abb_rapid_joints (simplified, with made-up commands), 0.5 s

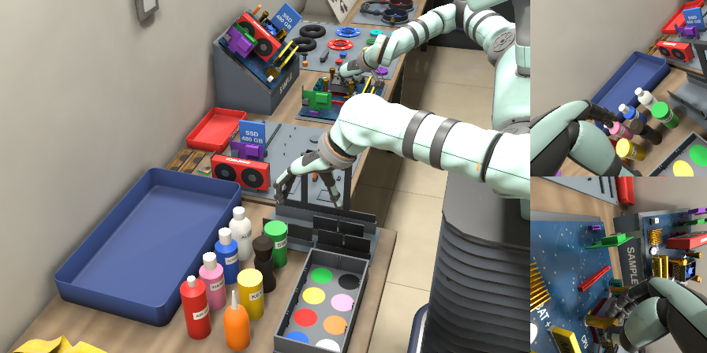R joints 61 85 -55 123 65 -99 77, 526 -380 63, 4 -57 -82, 100 6 0, 9, tips 10 26 104, 21 46 104, 6 49 106. L joints 69 128 -46 123 -90 66 -173, 425 408 233, -6 0 -100, -100 -1 6, 81, tips 13 10 103, 18 -89 104, 3 -90 105. Torso joints 159. Base. Camera 216 1151 841, 30 -76 -58, -94 -34 -4
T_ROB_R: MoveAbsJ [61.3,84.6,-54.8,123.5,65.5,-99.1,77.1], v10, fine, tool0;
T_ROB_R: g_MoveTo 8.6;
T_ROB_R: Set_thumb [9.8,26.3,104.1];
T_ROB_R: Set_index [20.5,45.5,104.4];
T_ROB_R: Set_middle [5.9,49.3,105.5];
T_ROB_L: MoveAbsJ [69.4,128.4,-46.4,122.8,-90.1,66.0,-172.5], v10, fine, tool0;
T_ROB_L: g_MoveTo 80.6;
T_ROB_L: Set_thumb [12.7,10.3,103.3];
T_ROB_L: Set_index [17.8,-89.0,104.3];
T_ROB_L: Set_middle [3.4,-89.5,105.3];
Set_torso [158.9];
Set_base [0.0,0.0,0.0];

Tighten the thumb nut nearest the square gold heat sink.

T_ROB_R: MoveAbsJ [68.0,77.2,-59.0,117.6,79.7,-122.8,100.0], v60, fine, tool0;
T_ROB_R: g_MoveTo 0.0;
T_ROB_R: Set_thumb [20.1,70.1,74.1];
T_ROB_R: Set_index [15.8,27.0,94.2];
T_ROB_R: Set_middle [3.5,25.2,90.4];
T_ROB_L: MoveAbsJ [69.6,128.8,-46.5,123.1,-89.8,65.9,-172.5], v10, fine, tool0;
